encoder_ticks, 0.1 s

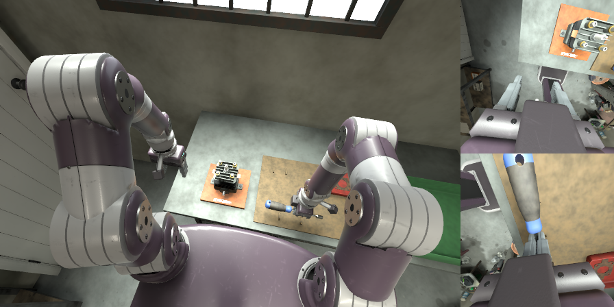R joints 1 35 54 94 -21 -4 -69, 335 -187 882, 1 2 -100, 100 -1 1, 6. L joints 17 -4 41 117 -1 26 -16, 310 269 1091, -1 1 -100, 0 -100 -1, 60. Torso joints 857. Base. Camera 9 15 1720, 54 11 -84, 21 -98 0
2057,2449,2661,3113,1808,2008,1263,6,2243,2007,2517,3374,2033,2347,1868,60,857,0,0,2048

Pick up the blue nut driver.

2086,2615,2373,3306,1638,1927,1398,0,2188,1987,2562,3351,2050,2345,1908,60,865,0,0,2048
